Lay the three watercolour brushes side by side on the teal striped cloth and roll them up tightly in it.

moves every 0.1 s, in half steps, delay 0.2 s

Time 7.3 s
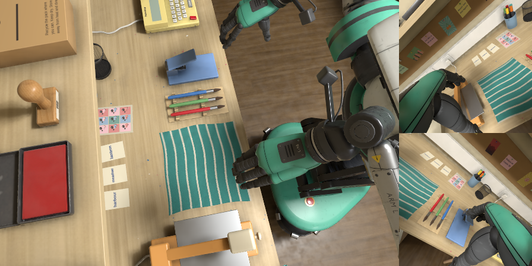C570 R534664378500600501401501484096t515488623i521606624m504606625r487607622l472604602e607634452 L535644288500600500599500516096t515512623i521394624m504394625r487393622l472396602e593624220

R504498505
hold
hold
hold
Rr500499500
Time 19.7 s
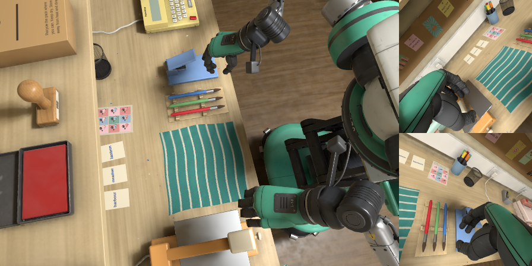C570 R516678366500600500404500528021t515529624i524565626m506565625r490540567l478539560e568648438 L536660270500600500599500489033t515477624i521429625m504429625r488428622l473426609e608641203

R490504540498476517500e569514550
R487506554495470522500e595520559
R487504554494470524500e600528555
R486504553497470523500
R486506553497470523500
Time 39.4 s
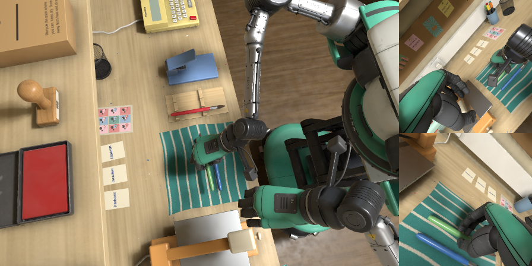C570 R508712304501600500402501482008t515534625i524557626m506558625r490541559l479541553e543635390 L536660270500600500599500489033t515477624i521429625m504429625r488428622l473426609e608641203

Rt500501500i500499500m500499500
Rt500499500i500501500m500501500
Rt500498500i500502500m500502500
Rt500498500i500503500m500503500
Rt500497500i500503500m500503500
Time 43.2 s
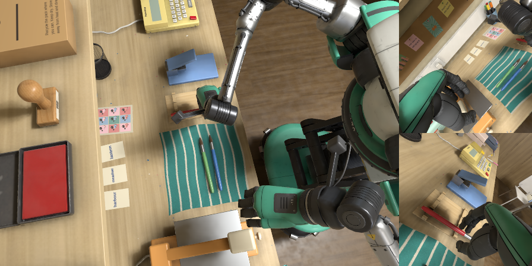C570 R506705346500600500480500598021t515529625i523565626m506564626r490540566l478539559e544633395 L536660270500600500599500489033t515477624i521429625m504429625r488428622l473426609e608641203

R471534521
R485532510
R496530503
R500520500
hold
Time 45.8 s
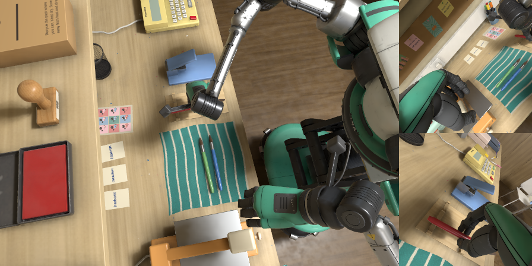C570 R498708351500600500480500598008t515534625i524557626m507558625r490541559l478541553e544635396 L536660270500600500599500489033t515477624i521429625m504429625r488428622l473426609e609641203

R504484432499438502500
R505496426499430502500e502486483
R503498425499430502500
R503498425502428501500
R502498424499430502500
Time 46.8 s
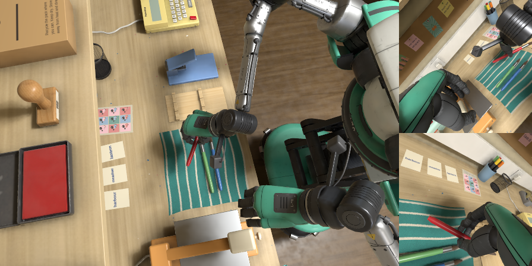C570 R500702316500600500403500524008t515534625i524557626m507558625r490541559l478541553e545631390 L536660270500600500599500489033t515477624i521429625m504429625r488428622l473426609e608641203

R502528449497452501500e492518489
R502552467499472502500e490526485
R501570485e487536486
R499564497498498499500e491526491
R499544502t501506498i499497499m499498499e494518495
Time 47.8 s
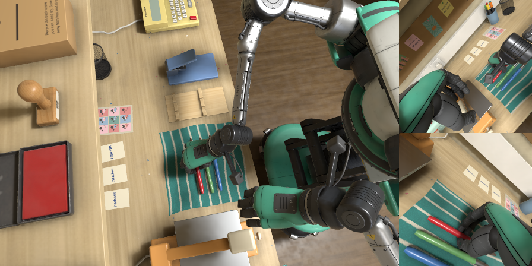C570 R501717303500600500402500482010t514533625i524558626m507559625r490541559l478541553e542639387 L536660270500600500599500489033t515477624i521429625m504429625r488428622l473426609e608641203

Rt500495500i500507500m500506500r500500501l500500501
Rt501496500m500504500r500500503l501498503
Rt501498499i500504499r500500504l500499504
Rl500500503
Rr500500502l500500502
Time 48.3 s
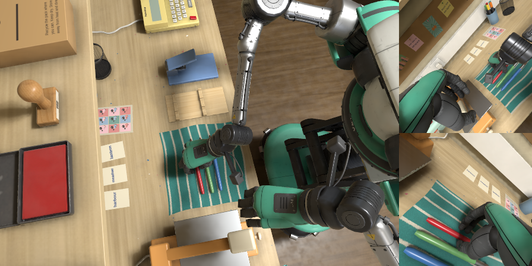C570 R501717303500600500402500482020t514529625i524564626m507564625r490541560l478541554e542639387 L536660270500600500599500489033t515477624i521429625m504429625r488428622l473426609e608641203

Rr500500502l500500502
Rr500500502
Rr500500502l501500501
hold
R500498500501500498500m500501500r500499501l501499501
R496496498503500486500
R494494499506502471500t500499500i500501500
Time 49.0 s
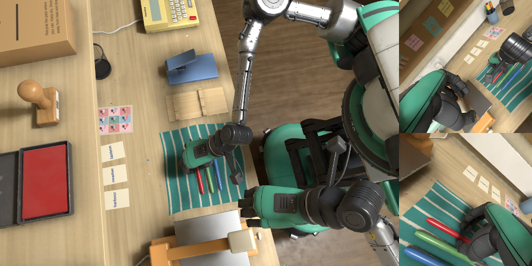C570 R501717303500600500402500482021t515529624i524565625m507564625r490541566l479540559e542639387 L536660270500600500599500489033t515477624i521429625m504429625r488428622l473426609e608641203

R491492500506502463500m500501500
R492492498504500462500
R496492498505500464500
R503494499504500471500
R515496501503500481500
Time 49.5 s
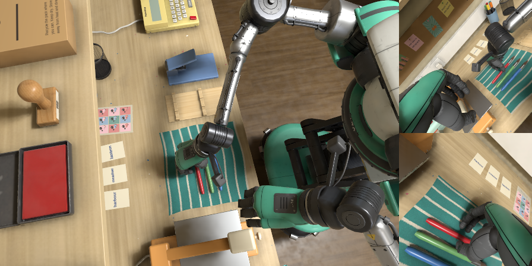C570 R500715303526596504405527484023t515528624i524566625m507566625r490540566l479539560e541642384 L536660270500600500599500489033t515477624i521429625m504429625r488428622l473426609e608641203

R527498505e503492508
R535498507e503486515
R537498506e504486518
R537500506e502492517
R531498505e503490515
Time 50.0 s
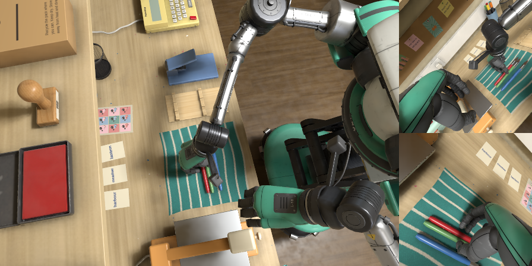C570 R506715304537593506409537485023t515528624i524566625m507566625r490540566l479539560e541642383 L536660270500600500599500489033t515477624i521429625m504429625r488428622l473426609e608641203

R520500504
hold
hold
Rm499501500
R500496500 L500502504
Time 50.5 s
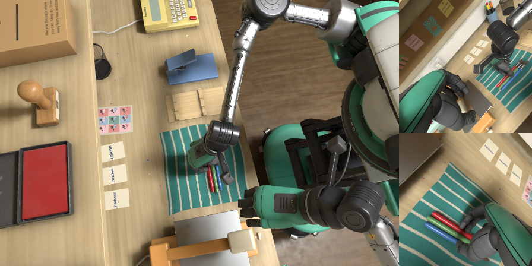C570 R511715305537593506408537485023t515528624i524566625m507566625r490540566l479539560e541641386 L536660270500600500599500489033t515477624i521429625m504429625r488428622l473426609e608641203

R499476502 L498514526500502500500
R501454507499498502500t500498500i500501500m500501500 L496528550
R513454527495494509500 L495536565500502500500
R529472549493488517500t500497500i500503500m501502500 L495538565500502500500
R542488567492482523500i500502500e529472592 L495542561
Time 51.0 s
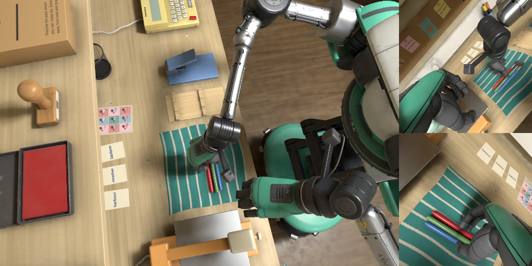C570 R511709306536593506408536484025t515527624i524566625m506567625r490540566l479539560e542639387 L535663277500600500599500488033t515477624i521429625m504429625r488428622l473426609e605641204

R547494574493480526500t500498500i500503500m500503500e536478598 L495552552500502500500
R549496578493480526500m500502500 L497574539
R551500579493480526500t500498500i500502500m500502500 L499596529e480526503
R551502579493478526500 L499610520e486530501
R549500575493480526500m500501500 L500614513e489534499
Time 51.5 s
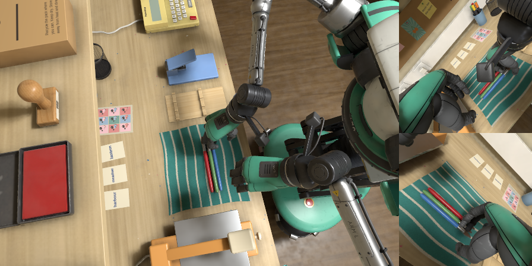C570 R521706323515599503407515467031t515524624i524570625m506570625r490540566l479539560e549634410 L534678290500600500599500486033t515477624i521429625m504429625r488428622l473426609e595641209

R533500549496488516500 L502616510
L502610510
L500574504
R497500496501500498500
R500498500 L500500500
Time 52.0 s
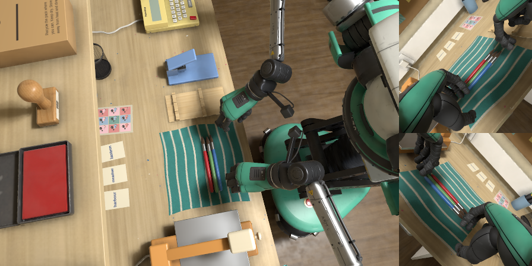C570 R529707335500600500410500457033t515523624i524571625m506571625r490540566l479539560e561638430 L535706293501600500599499486033t515477624i521429625m504429625r488428622l473426609e591651209

hold
hold
hold
R498536499 L499532502
R498566499 L500562504
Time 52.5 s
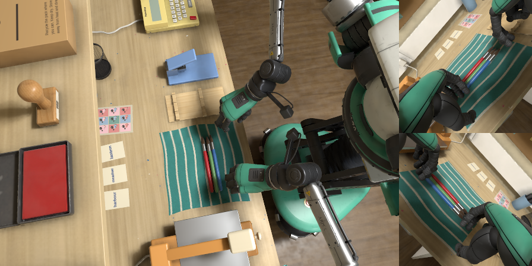C570 R528707335500600500410500457033t515523624i524571625m506571625r490540566l479539560e561638429 L534708293500600500599500486033t515477624i521429625m504429625r488428622l473426609e591653210

R500570500 L500566504e488524505
R500546500 L499544502
R503522499 L500520500
hold
hold
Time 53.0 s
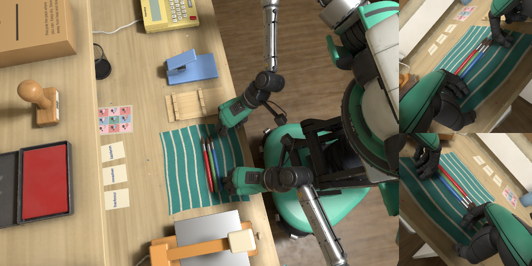C570 R528719335500600500410500457033t515523624i524570625m506571625r490540566l479539560e558644428 L534719294500600500599500486033t515477624i521429625m504429625r488428622l473426609e589657210

Ri500501501
Rt500502501i500499501m500498501 Lt500498500i500502500m500502500r500503500l500502500
R498504499t500504500i500496500m500496500 L498504499t500496500i500504500m500504500r500505500l500505500
R496504500i500495500m500495500 L496504500m500504500r500505500
R494506499t500505500i500494500m500495500e497494494 L495504502t500496500i500504500m500504500r500505500l500505500
R494504499i500495500m500495500 L493504501t500496500i500504500m500505500r500505500l500505500
R495504497t500504500i500495500m500495500 L493504501t500496500i500504500r500505500l500505500
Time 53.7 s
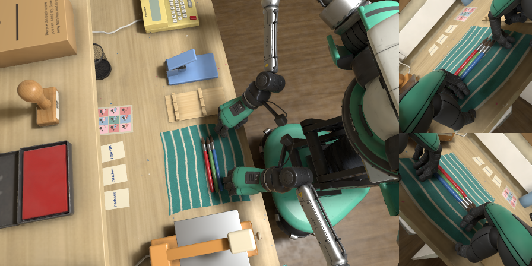C570 R528719335500600499410500457027t515525624i524567625m506567625r490540566l479539560e557644427 L534719294500600500599500486028t515476624i521432625m504432625r488433622l473431609e588657211

R495506497t500505500i500494500m500495500 L493504501t500493500i500504500m500505500r500505500l500505500
R494506499t500506500m500495500 L493504501t500495500i500504500m500505500r500504500l500504500
R494506499i500494500m500495500 L493504501t500494500i500504500m500505500r500505500l500505500
R494506499t500507500m500496500 L491506500t500493499i500504500m500505500
R492506498t500508499 L491506500t500492499i500505500m500504500
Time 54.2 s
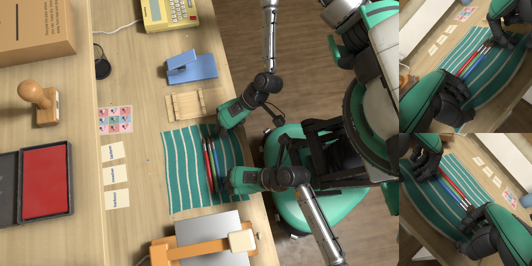C570 R526718334500600499410500457017t515529625i524560626m506560625r490540566l479539560e557643426 L533719294500600500599500486020t515473625i521437625m504438625r488440622l472438609e588657211

R490506497t501505499 L491506500t500492499i500505500
R490506497t501511497i499495499m500496499r500500499l500500499 L491504500t500493499i500503500
R494504499t502515496i499493498m500494498r500500497l500500497 L494502499t501497500i500501500r500502500l500502500
R496498500t502516495i499493497m499493497l501500497 L496498500t501493498i500502499m500502499r500506500l500506500
R491486500i499495498r500500497 L492486498t501488496i500505498m500503499
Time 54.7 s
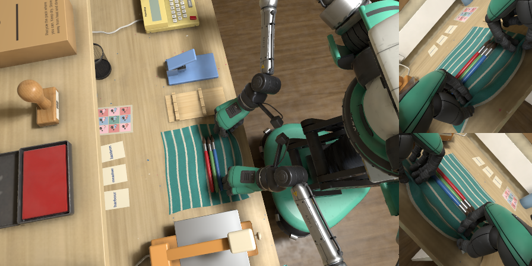C570 R525719333500600500410500457007t515533625i524555625m506556625r490540566l479539560e556643425 L531719295500600500599500486008t515467625i521444625m504444625r488443622l472441609e587657212

R485472499t501507498m500498499r500500497l501501497 L483472498t501485495i500507498m500504499
R477464497t500505499i499496499m500499500 L477464497r500502500l500502500
R471464494t500503499i499497499r500500497 L471466496t501491497
R461474493t500502499m500500501r500501497l500500498 L461472493m500502499r500501500l500501500
R455482492t500501500i499498500r500501498l500501499e491486486 L455482492t501495499r500501500l500501500
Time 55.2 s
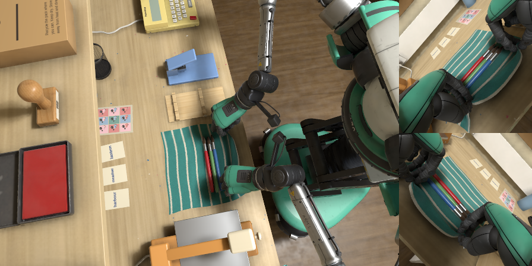C570 R522714333500600500410500457000t516540623i524553625m506552624r490540561l479540555e556641426 L528715294500600500599500486000t515458622i521445625m504447624r488449622l472447609e586655212

R452496493t500501500r500501500e489490483 L453498491t501497499i499505498m500501500r500501500
R454508494t500500501m500501500r500501502l500500502 L455510492t501499500m500500501l500501500e485498510
R463520494m501500500r500500503 L464518495t501500500i499504499r500501500
R472520497i500499500m501500500 L472518497t501501500i500502499m500499500
R483514498t500497500i501503501m500504501r500500502l500500502 L484514496t501505501i500497500m500495501r499495500l499495501
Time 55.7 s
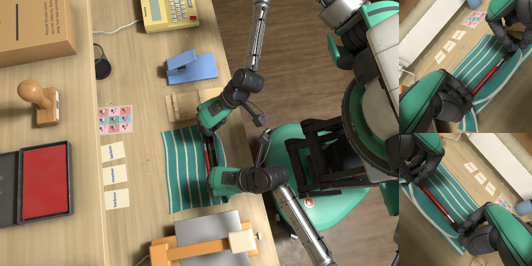C570 R510712331501600500410501457000t515539624i523552626m506553625r490541560l479540554e553639421 L516713292501600500599499486000t515458623i521446625m504448624r488451622l472449609e583654215

R488504498t500489500i501513501m500512501r500500502l500499503 L488506496t500512502i500488501m500487501r500489500l499488501
R488500498t500485500i500516500m499517500 L486500497t500517502i500483501m500487500r499477501l499481500
R481500497t500487500i500515499m500514500r499500502l500499503 L481500497t500515501i500486501m500487500r500483500l501485500
R474500498i500509499r499500502 L474500498t500509500i500492500m500491500r500489499l501492499
R469500495m500503500 L469500495r501496499l501494499
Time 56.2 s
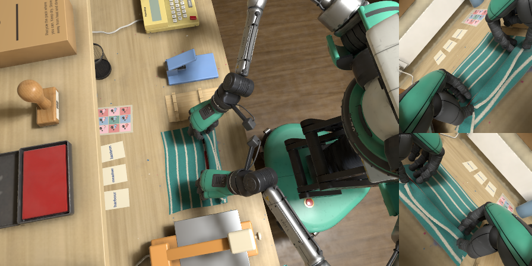C570 R506714330501600500410500457018t515530625i524562626m507563626r491541563l478539558e552640420 L512715291500600500599500486016t515469624i521437626m504438625r487440622l471438610e582655216

R463498494r500500502 L463498494
R456498493 L458498494
R452496493499500502500e487498477 L452496493e484494517
R449494494e488496476 L448494491
R448490491e487496473 L448490491
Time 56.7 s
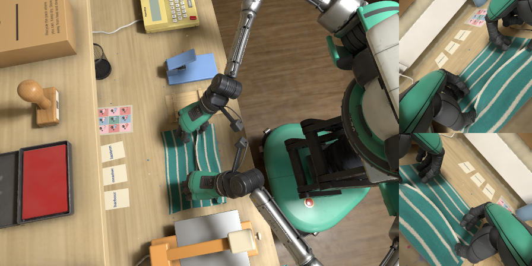C570 R496714329501600500410501457033t515523624i524571625m506571625r490541566l478539560e549641415 L502715290500600500599500486034t515478624i521429626m504429625r488428621l472426609e578655219

R450492492 L451492490
R449488489 L449488489
R455490492 L455490492
R471494494 L471494496
L489498499
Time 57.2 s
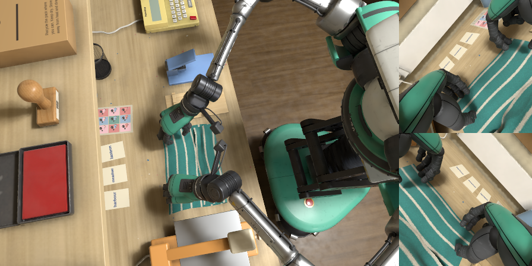C570 R483712326500600500410500457034t515522624i524571625m506571625r490541566l478539560e546642408 L489713287501600500599499486034t515478624i521429626m504429625r488428621l472426609e573655224

hold
hold
hold
R499500502
hold
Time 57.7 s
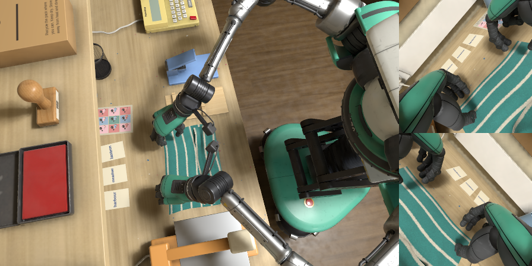C570 R481712326500600500410500457034t515522624i524571625m506571625r490541566l478539560e546642407 L486712287500600500599500486034t515478624i521429626m504429625r488428621l472426609e573655225

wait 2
L537498508501502507500
L570498517502502513500e537494460
L589498520503502515500
L582496520503502515500
L556512514502502510500
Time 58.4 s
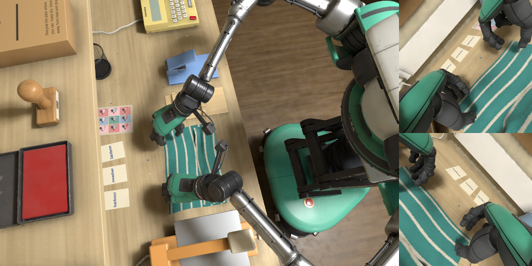C570 R480712326500600500410500457034t515522624i524571625m506571625r490541566l478539560e546642408 L493712289496600500599504485034t515478624i521429626m504429625r488428621l472426609e576655221

L524522506
L500526500500500500500
L489522499
L481514497
L477512497
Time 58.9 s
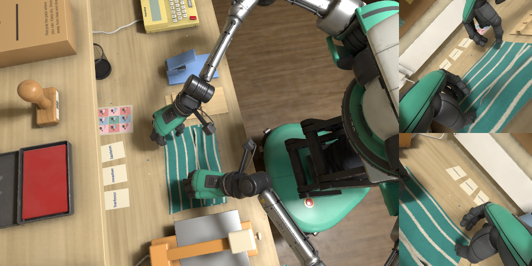C570 R480712326500600500410500457034t515522624i524571625m506571625r490541566l478539560e546642407 L503716291488599502598512484033t515477624i521429626m504429625r488428621l472426609e581658216

L472504497
L471498496e487494511
L465492493499500497500e485488515
L458488489497498492500e481486519
L449482485497498485500e470484532
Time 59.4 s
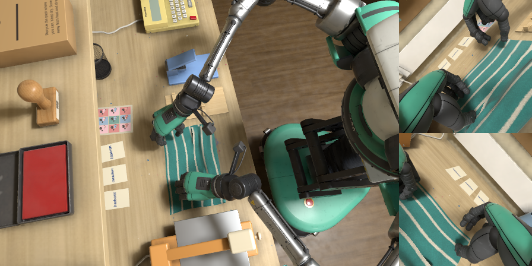C570 R480712326500600500410500457034t515522624i524571625m506571625r490541566l478539560e546642407 L497718290488599502598512484034t515477624i521429626m504429625r488428621l472426609e578658219

L444480482497498480500e468484535
L461482488
L486490497500498496500
L501498498
hold
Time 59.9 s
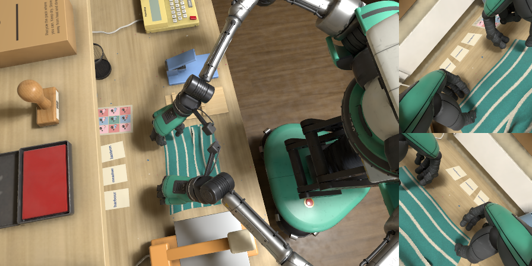C570 R480712326500600500410500457034t515522624i524571625m506571625r490541566l478539560e546642407 L486714287500600500599500485034t515477624i521429626m504429625r488428621l472426609e573655225

R499502502 L499502497
R493520505500502500500 L493514496
R488536510 L487526491
R490540506500502500500 L489530492
R495528502 L495526497
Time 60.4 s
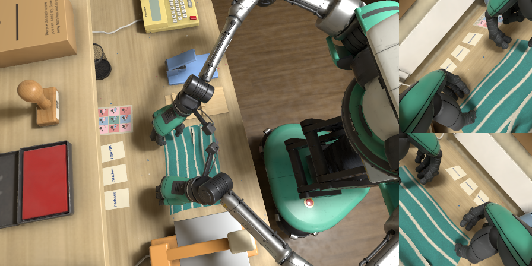C570 R480713326500600500410500457034t515522624i524571625m506571625r490541566l478539560e545642407 L486715287500600500599500486034t515477624i521429626m504429625r488428621l472426609e573655225

R500514500 L500514500
hold
hold
Rt500499500
Rt500503500i500497500m500497500 Lt500497500i500503500m500503500r500503500l500503500
